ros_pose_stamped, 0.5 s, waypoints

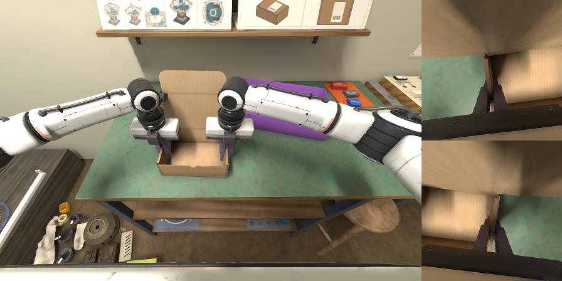R 462 -53 25, 0 0 -100, -4 -100 0, 14. L 470 157 16, 0 0 -100, -3 -100 0, 9. Base. Head 0 52. Camera 145 0 515, 62 0 -78, 0 -100 0
right_pose: {position: {x: 0.4624, y: -0.0528, z: 0.0249}, orientation: {x: -1.000, y: 0.021, z: 0.002, w: 0.000}}
right_gripper: {position: 0.0141}
left_pose: {position: {x: 0.4704, y: 0.1572, z: 0.0165}, orientation: {x: -1.000, y: 0.016, z: 0.000, w: 0.000}}
left_gripper: {position: 0.0086}
base: {forward: 0.0000, left: 0.0000, turn_left: 0.000}
head: {pan: -0.001, tilt: 0.902}

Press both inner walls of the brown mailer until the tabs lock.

right_pose: {position: {x: 0.4793, y: -0.0539, z: 0.0258}, orientation: {x: -0.993, y: 0.021, z: -0.120, w: -0.002}}
right_gripper: {position: 0.0138}
left_pose: {position: {x: 0.4707, y: 0.1584, z: 0.0131}, orientation: {x: -1.000, y: 0.016, z: 0.000, w: 0.002}}
left_gripper: {position: 0.0055}
